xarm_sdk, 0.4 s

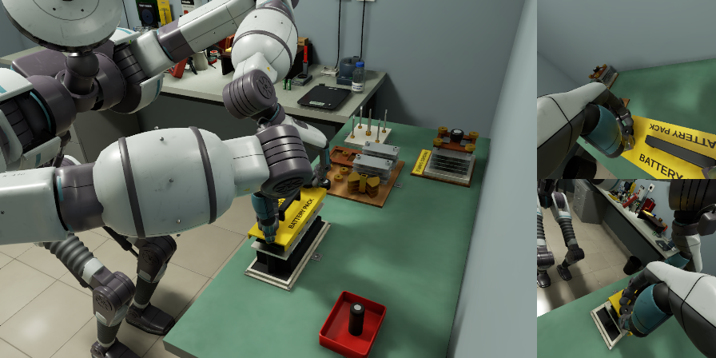R 725 -113 136, 0 -2 -100, -48 88 -1, 16, tips 20 39 153, 34 75 154, 9 76 154. L 728 78 138, 0 1 -100, -72 -69 -1, 17, tips 22 -40 153, 34 -77 154, 9 -77 154. Base. Camera 1040 -681 674, -40 74 -54, 89 45 -5
right.set_servo_cartesian([724.9, -113.1, 136.4, -179.3, -0.7, -151.2])
right.set_gripper_position(113)
right.move_thumb(19.9, 39.3, 152.6)
right.move_index(33.7, 75.3, 154.0)
right.move_middle(8.8, 75.8, 154.3)
left.set_servo_cartesian([728.4, 77.8, 138.1, -179.7, 0.5, -46.0])
left.set_gripper_position(121)
left.move_thumb(21.8, -39.6, 152.6)
left.move_index(33.8, -77.4, 154.4)
left.move_middle(8.7, -76.5, 154.2)
base.move(0.0, 0.0, 0.0)

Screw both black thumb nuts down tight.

right.set_servo_cartesian([723.7, -113.8, 136.7, -179.9, -0.1, -194.6])
right.set_gripper_position(7)
right.move_thumb(21.9, 47.5, 150.7)
right.move_index(32.9, 71.4, 153.1)
right.move_middle(8.8, 71.9, 152.3)
left.set_servo_cartesian([728.1, 80.3, 138.2, -180.0, 0.3, -88.8])
left.set_gripper_position(17)
left.move_thumb(22.0, -46.9, 150.5)
left.move_index(33.0, -72.6, 153.4)
left.move_middle(8.7, -73.3, 153.1)
base.move(0.0, 0.1, 0.0)
